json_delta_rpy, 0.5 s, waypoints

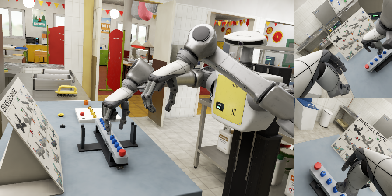R 740 118 133, 1 0 -100, 96 28 1, 21, tips 14 24 134, 16 77 136, 7 46 79, -11 44 71. L 654 292 258, 0 0 -100, -99 10 0, 37, tips 14 -24 134, 25 -77 135, 6 -77 135, -11 -77 131. Base. Camera 964 911 440, -39 -89 -23, -92 38 9

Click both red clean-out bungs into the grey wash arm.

{"right": {"position": {"x": 12.4, "y": -121.1, "z": 15.8}, "rotation": {"roll": -0.2, "pitch": 0.5, "yaw": -2.8}, "thumb": {"thumb_x": 0.1, "thumb_y": -0.5, "thumb_z": 0.0}, "index": {"index_x": -0.1, "index_y": -0.3, "index_z": 0.0}, "middle": {"middle_x": -1.0, "middle_y": 1.0, "middle_z": 0.9}, "ring": {"ring_x": 0.0, "ring_y": 0.0, "ring_z": -0.4}}, "left": {"position": {"x": 46.2, "y": -58.0, "z": -64.5}, "rotation": {"roll": 0.0, "pitch": -0.2, "yaw": -2.5}, "grip": 0.34, "thumb": {"thumb_x": 0.4, "thumb_y": -1.0, "thumb_z": -0.3}, "index": {"index_x": 0.0, "index_y": 0.7, "index_z": 0.5}, "middle": {"middle_x": 0.0, "middle_y": 0.2, "middle_z": 0.0}, "ring": {"ring_x": 0.0, "ring_y": 0.3, "ring_z": 0.0}}}
